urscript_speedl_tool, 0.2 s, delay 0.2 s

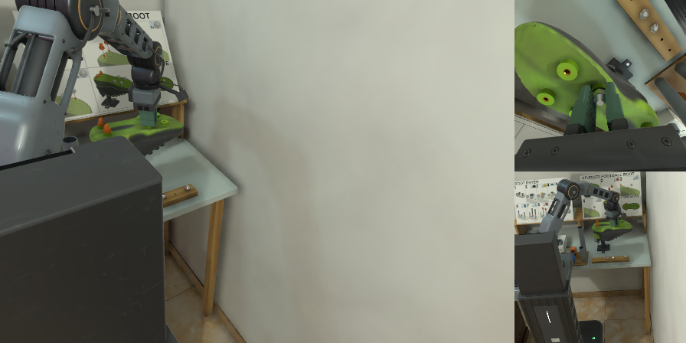R -249 477 888, 1 100 -1, 2 -1 -100, 16. Base. Camera 689, 8 57 82, 99 -14 0

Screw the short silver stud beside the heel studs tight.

speedl(in_tool([0.000, 0.000, 0.000, -0.02, 0.02, 2.09]), a=5)
rq_move(228)
set_base([0.000, 0.000, 0.00])
